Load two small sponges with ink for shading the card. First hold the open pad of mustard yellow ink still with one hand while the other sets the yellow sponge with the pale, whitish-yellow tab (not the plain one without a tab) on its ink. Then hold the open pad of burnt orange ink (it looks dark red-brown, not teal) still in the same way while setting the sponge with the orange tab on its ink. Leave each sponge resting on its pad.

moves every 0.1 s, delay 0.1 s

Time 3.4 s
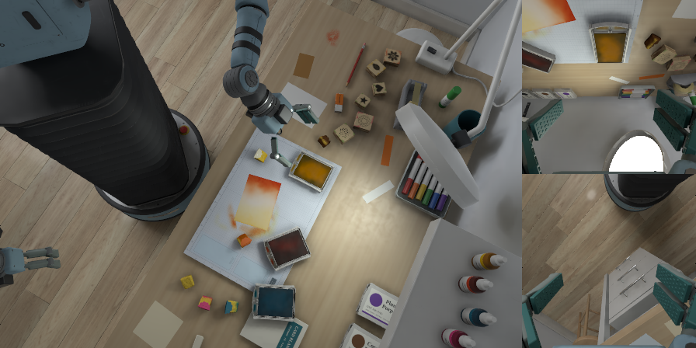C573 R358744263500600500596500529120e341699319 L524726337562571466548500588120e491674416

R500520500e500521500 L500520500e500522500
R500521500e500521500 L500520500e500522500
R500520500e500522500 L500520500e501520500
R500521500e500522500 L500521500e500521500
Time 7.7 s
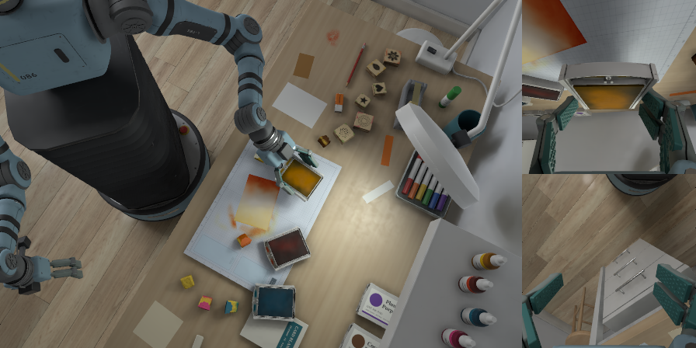C573 R367755255506599490594498533120e347720315 L521749319554571455565499576087e483717403

R521491492493491493500 L455499461499519501500
R519494493493490493500 L455499461499519501500
R518496494493490493500 L455499461499519500500
R517497496493490493500 L456500462499519500500
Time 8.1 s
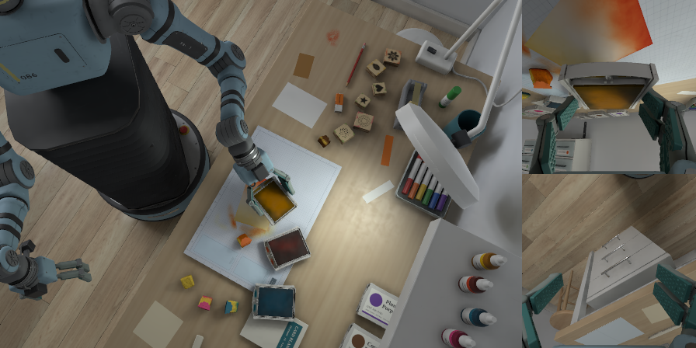C573 R377752252518596481588493547120e349720315 L501749301539571441584499554087e471728392

R517497497493490493500 L455500462500519501500
R516498497493490493500 L455499463500519501500
R516498498493490493500 L455499463499519501500
R516498499493490493500 L454499462499519501500
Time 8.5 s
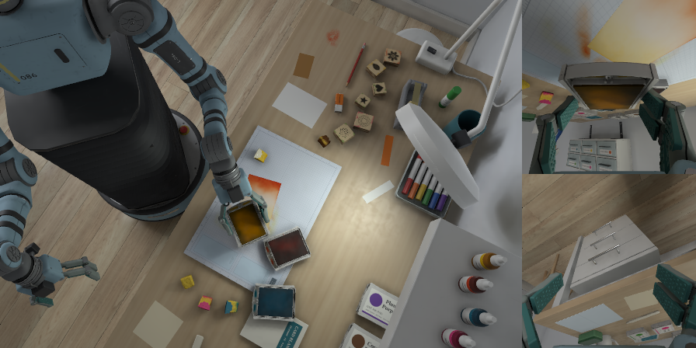C573 R383751250528593476581491558120e349721317 L485749288525571434594499534087e458733378

R515498500493490493500 L454499462499519501500
R515498500493490493500 L455499463499518501500
R515497500492490493500 L454499463499519500500
R514498500492491493500 L455499464500518500500
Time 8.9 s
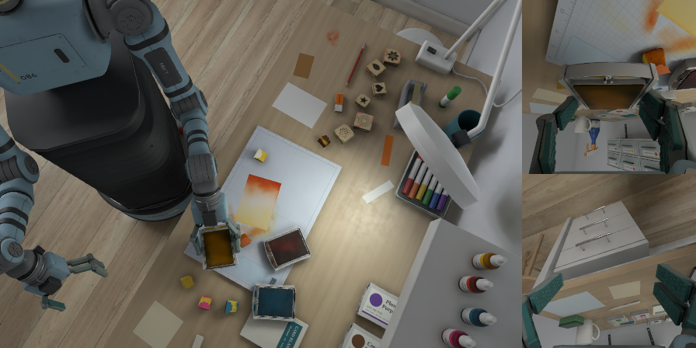C573 R389750250540587472570490570120e349723320 L467749272507571430600500509087e447733364

R514497501492491492500 L454499463500519501500
R514497502492492492500 L454499463500519501500
R513497502492492493500 L454498464499519501500
R512496502492492493500 L455498464499518500500
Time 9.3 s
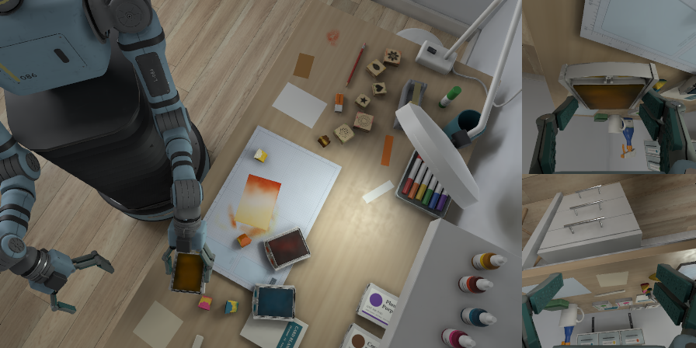C573 R395749251552579468561492579120e348726323 L448749257488572431598500483087e439726350

R511496502493493493500 L456499464499518500500
R509496503493494494500 L458502466499517500500
R508496502494495495500 L465511473499514500500
R507496502494496495500 L475520481499510500500
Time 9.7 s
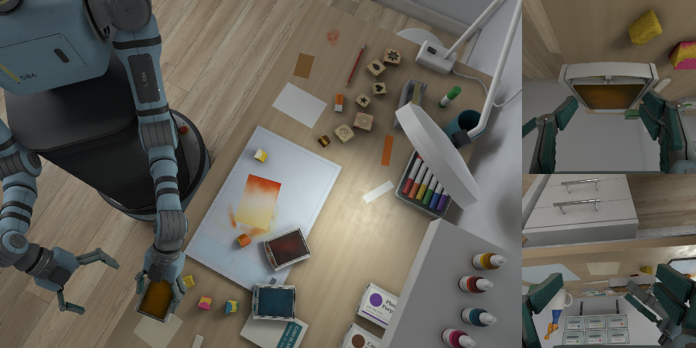C573 R400747251562570465551497586120e347728325 L429752241470571437590500457087e435715337

R506496502495497496500 L487525491499505500500
R505496502496497497500 L496525497
R503498501498498498500 L500521501500500500500
R502499500498499498500 L501515501
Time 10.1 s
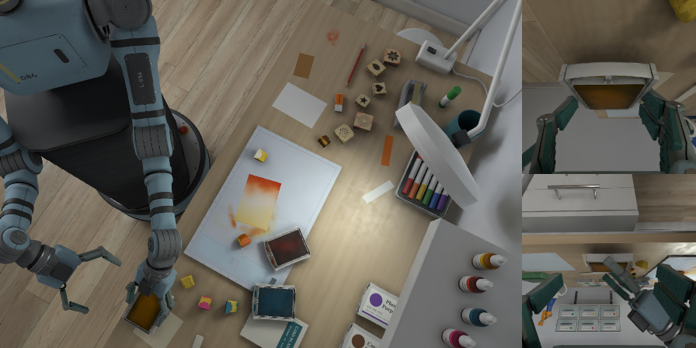C573 R402746252566566464548500588120e347729327 L426761239466571438588500452087e436710333

hold
R500499501 L501502500
hold
hold
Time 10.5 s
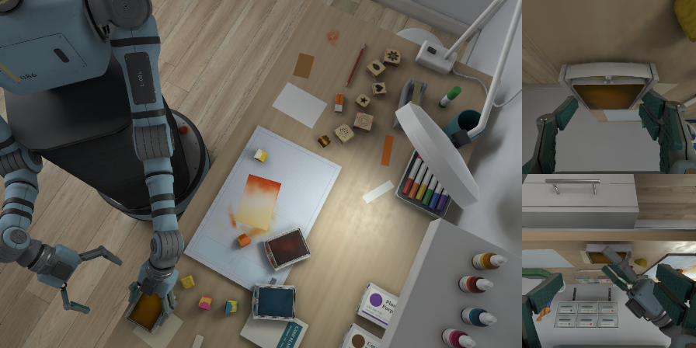C573 R402746252567564463548500588120e346729327 L426763239467571437588499452087e436709333

hold
L500503501501500500524
hold
hold
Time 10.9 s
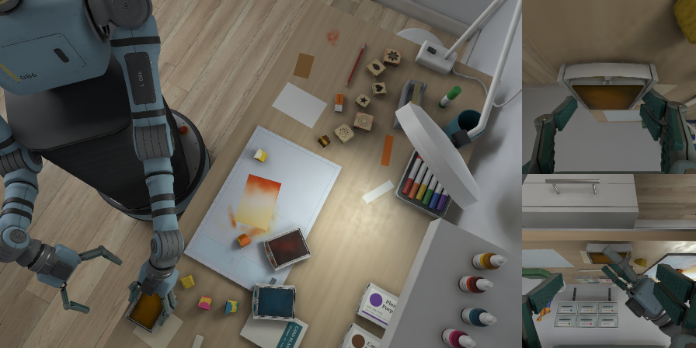C573 R402746252567564463548500588120e346729327 L426763239467571438588500452102e436709333

hold
L500497500
L502490504
L504481509
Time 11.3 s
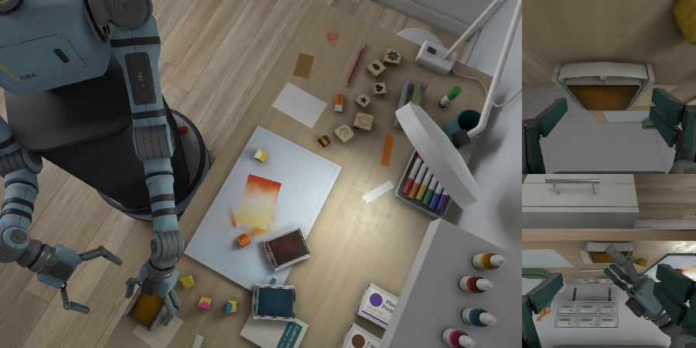C573 R402746252567564463548500588120e346729327 L426762239467571438588500452112e436711334

L511472518500497501500
L518468526499493501460
L526474536499489501460
L531485541499485501460
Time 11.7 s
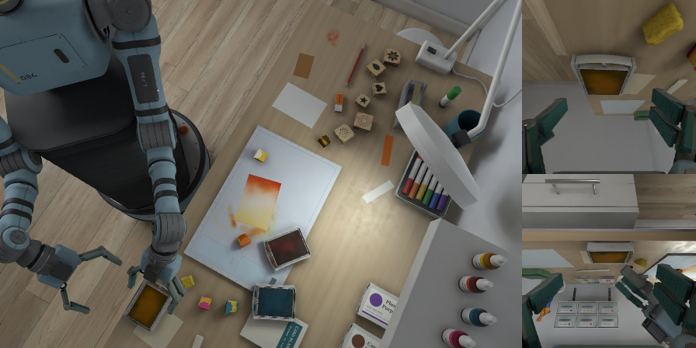C573 R402746252567564464548500588120e346729327 L434750250473570434592499461102e435723345

L534494544499483501460
L535497544499482501470
L536498544499481500500
L537498544499480500500
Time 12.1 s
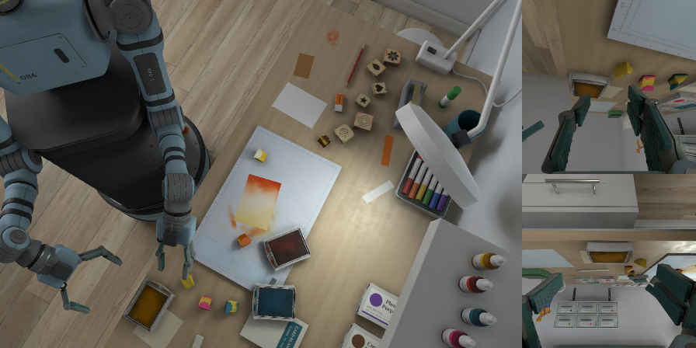C573 R402746252567564464548500588120e346729327 L448748268490569428599500486055e438733362

L536498544500480500500
L532498542500480500500
L528499539499480500500
R500500500 L525499537499479500500
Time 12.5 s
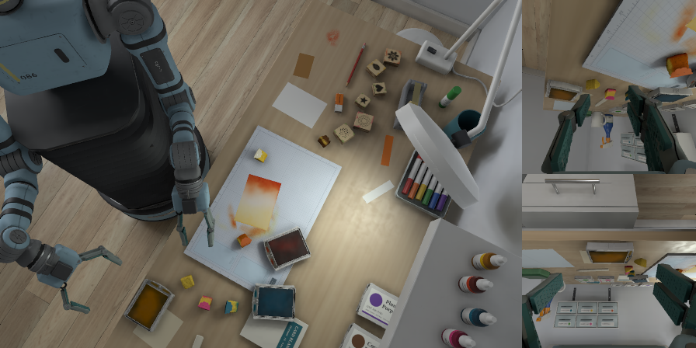C573 R402746252567564464548500588120e346729327 L462747288513567427598500518055e442738378

L522499534500479500500
L519499531500480499500
L518499531500479499500
L516498530500479499500
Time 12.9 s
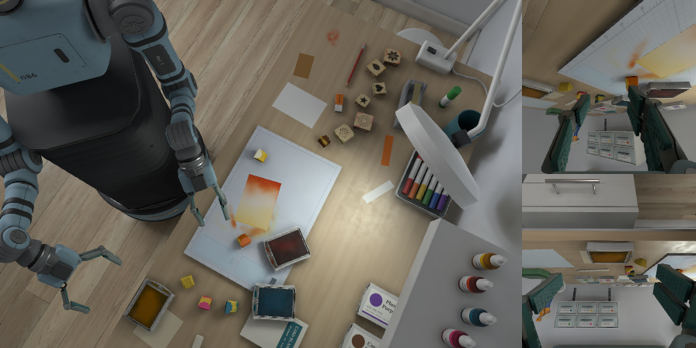C573 R402746252567564464548500588120e346729327 L469746299531567432591500541055e441740388

L516498530500479499500
L516499530500479499500
L516499531500479499500
L516499531500478499500
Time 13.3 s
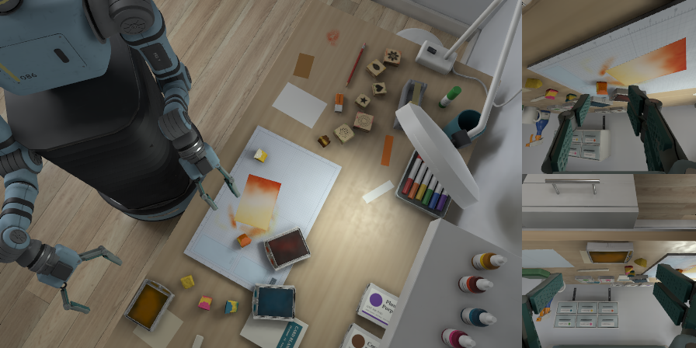C573 R402746252567564463548500588120e347729327 L476745313551566445573500568055e436740393

L516499531500478499500
L516498530500479499500
L516498531500479499500
R501501500 L516499532500479499500
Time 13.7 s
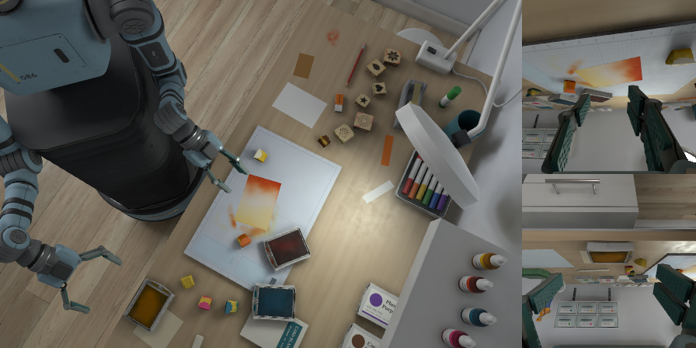C573 R402746252567564463548500588120e347729327 L483745326565566461551501586055e434740396

R504504498 L516499531501479498500
R508507496 L516498530501479498500
R512511494 L514499528501481499500
R514513493 L513500526500482499500
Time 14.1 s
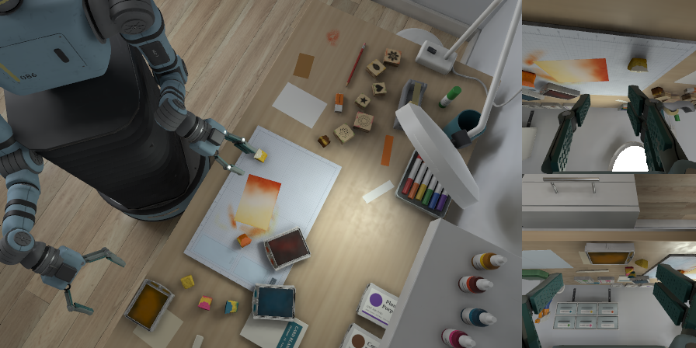C573 R406749250567564464547500588120e348728326 L488744338573565480527500596055e436740398

R513512493 L511501521500485499500
R510510494 L509503517501488499500
R508508496 L505505512501492500500
R505505497 L503507507501495500500
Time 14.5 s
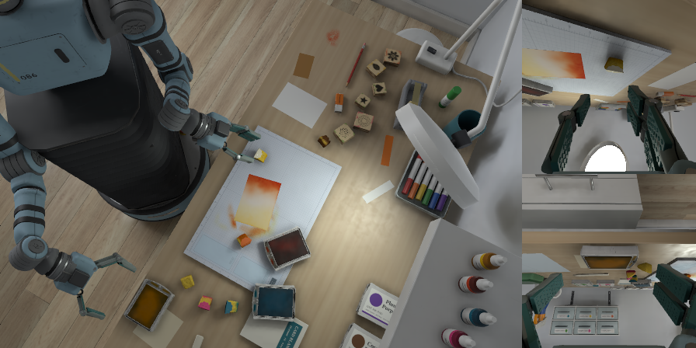C573 R410753248567564464548500588120e351726324 L492746344576565490512500599055e439740400

R503502499
R501501500
L500500500
hold
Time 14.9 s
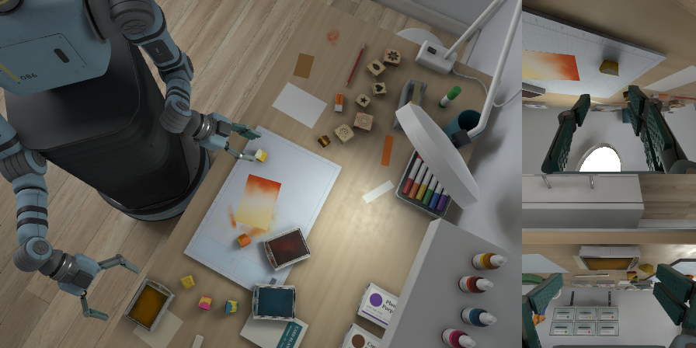C573 R411754247567564463548500588120e351726324 L492747344576564492511500599055e439740400

R501501500 L500501500
R505505498 L503506500
R511510495 L506512500
R516514493 L510518499
R518516492 L511521499
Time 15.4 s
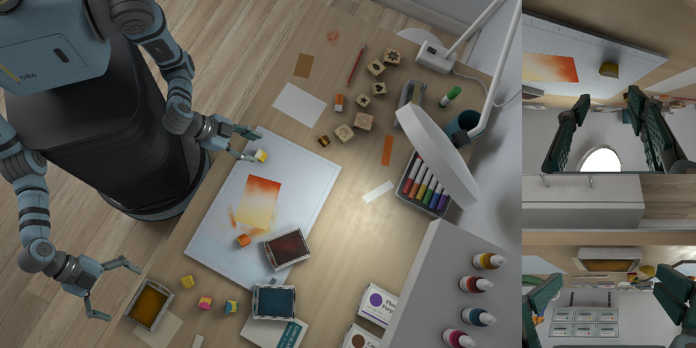C573 R415757246568564464548500588120e354723322 L494751344576564492511499599055e441739402

R516516492 L511520499
R513513493 L508516499
R510509495 L506511500
R507506496 L504508500
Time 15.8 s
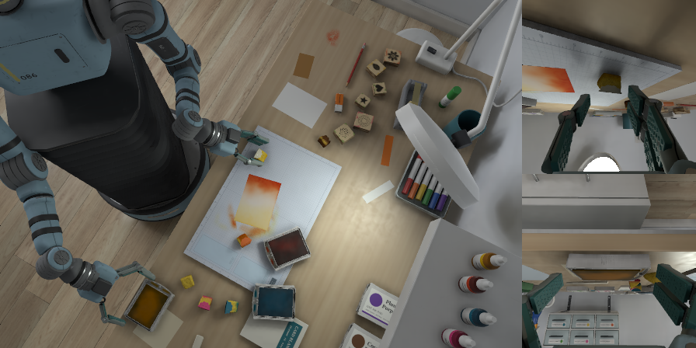C573 R420763243568564464547500588120e357718318 L498758343576564492511499599055e445738405

R504503498 L502504500
R501501499
hold
R499499500500500500484 L500500500500500500460
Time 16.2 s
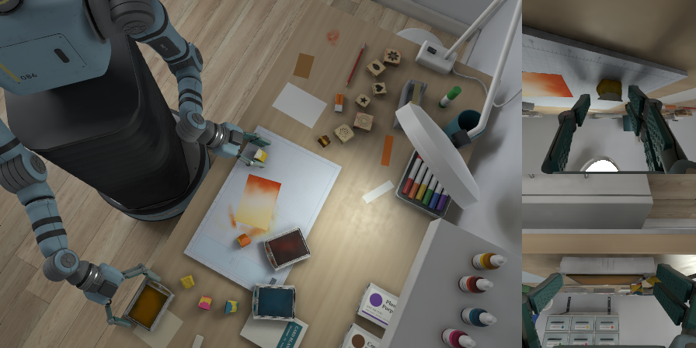C573 R422764242567564464548500588120e357717317 L499759343576564492511499599055e445738405

L500500500500500500460
R500500500 L500500500499500500460
hold
L500500500500500500500
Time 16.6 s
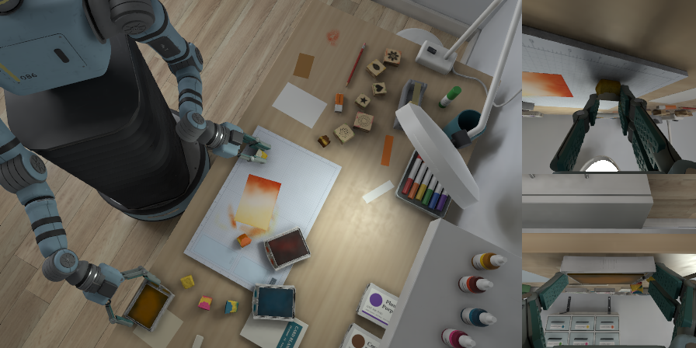C573 R422764242567564463548500588110e357717317 L499759343576564491511500599012e445738406

L500500500501500500497
hold
R500501500500500500490
hold
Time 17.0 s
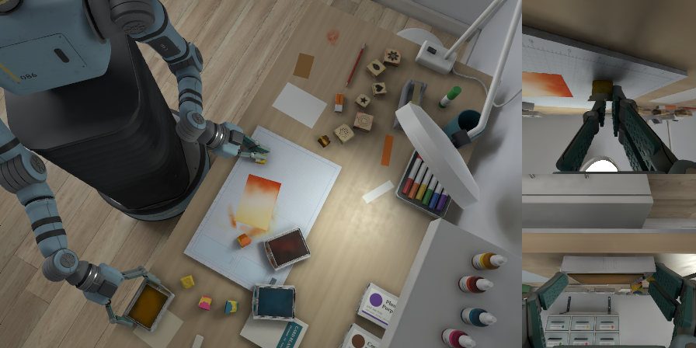C573 R422764242567564464548500588110e357717317 L499759343576564492511499599008e445738405

hold
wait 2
L500500500500500500540
L500500500500500500540
L500500500500500500540
